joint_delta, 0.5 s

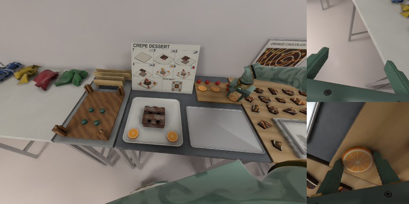R joints 90 66 -120 57 -100 64 -140, 456 -641 29, 7 -18 -98, 91 42 -1, 56. L joints 118 129 -74 127 101 -101 -119, 240 641 372, 58 50 -65, 65 -76 -1, 102. Torso joints 376. Base. Head -15 50. Camera 127 -20 549, 62 -17 -77, -26 -97 0

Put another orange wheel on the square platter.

R571532492549447564496499 L500500500500500500501500 B500500500
